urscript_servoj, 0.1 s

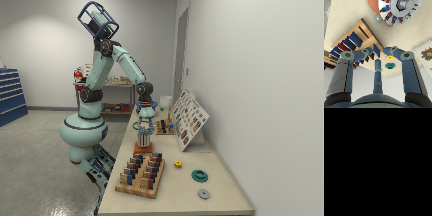R joints 35 19 106 0 37 -46, 394 -308 177, 10 -18 -98, 97 22 6, 30, tips 0 -23 147, 20 12 146, -20 11 146. Torso joints 247. Base. Camera 407 -1137 612, 7 94 -33, 100 -6 5
servoj([0.6086, 0.3280, 1.8540, -0.0011, 0.6455, -0.8069])
rq_move(202)
set_thumb([0.000, -0.023, 0.147])
set_index([0.020, 0.012, 0.146])
set_middle([-0.020, 0.011, 0.146])
set_torso([0.247])
set_base([0.000, 0.000, 0.0000])

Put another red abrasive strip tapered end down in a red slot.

servoj([0.6548, 0.4047, 1.7768, 0.0642, 0.6651, -0.4552])
set_thumb([0.000, -0.023, 0.146])
set_index([0.020, 0.012, 0.147])
set_middle([-0.020, 0.011, 0.147])
